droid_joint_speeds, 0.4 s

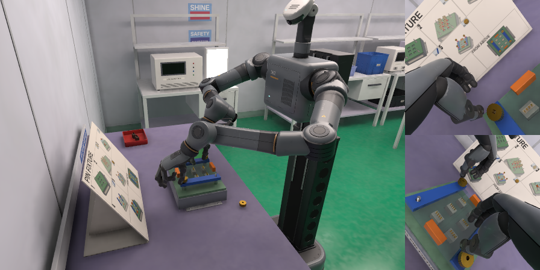R joints 57 36 -72 112 30 -77 73, 534 51 962, -1 -1 -100, 96 27 -1, 37, tips 19 21 123, 26 75 125, 6 75 125, -13 40 67. L joints 50 54 -57 96 46 -57 43, 674 169 961, 0 0 -100, -97 23 0, 38, tips 17 -21 123, 26 -75 125, 6 -75 125, -13 -40 66. Torso joints 709. Camera 863 952 1521, -33 -84 -43, -93 36 0

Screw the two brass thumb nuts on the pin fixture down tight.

[-0.03, 0.14, 0.04, 0.00, 0.06, 0.11, -0.09, 0.59, -0.002, -0.007, 0.002, 0.000, 0.000, 0.000, 0.000, 0.000, 0.000, 0.000, 0.000, 0.000, -0.17, 0.15, 0.04, 0.36, -0.14, -0.08, 0.18, 0.59, 0.000, 0.010, 0.002, 0.000, 0.000, 0.000, 0.000, 0.000, 0.000, 0.000, 0.000, 0.000, 0.000]
